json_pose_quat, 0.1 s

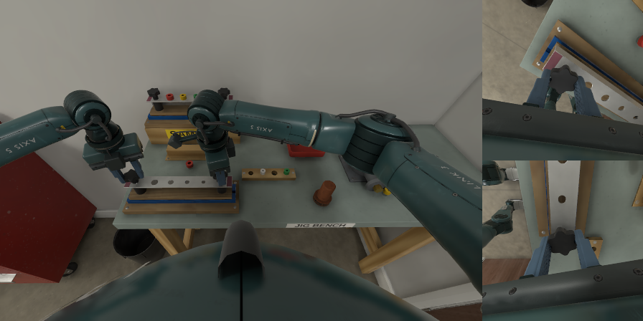R 437 57 120, 2 -4 -100, 97 25 1, 35. L 433 296 121, 0 1 -100, 37 -93 -1, 35. Base. Head 0 49. Camera 106 0 555, 66 0 -75, 0 -100 0
{"right": {"position": [0.437, 0.057, 0.120], "rotation": [0.020, 0.614, 0.789, -0.011], "gripper": 0.035}, "left": {"position": [0.433, 0.296, 0.121], "rotation": [0.006, -0.982, -0.191, -0.001], "gripper": 0.035}, "base": [0.000, 0.000, 0.000], "head": [0.001, 0.851]}

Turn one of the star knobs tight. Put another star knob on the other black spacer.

{"right": {"position": [0.437, 0.059, 0.117], "rotation": [0.024, 0.771, 0.637, 0.001], "gripper": 0.000}, "left": {"position": [0.434, 0.296, 0.120], "rotation": [0.006, -0.997, 0.074, 0.002], "gripper": 0.000}, "head": [0.003, 0.850]}
